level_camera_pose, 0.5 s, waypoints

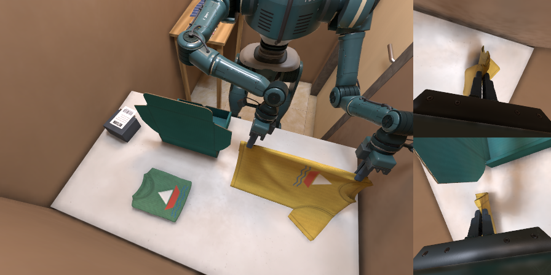R 130 633 328, -25 92 -30, 31 37 88, 4. L 466 635 204, -8 93 -37, -32 -37 -87, 4. Base. Camera 832, -4 87 49, 100 4 0
R533658332475592470531537588004 L617659301492593463468463413004 B500500500

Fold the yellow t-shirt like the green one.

R536663340474591467531541586005 L620663309491591460469459414000
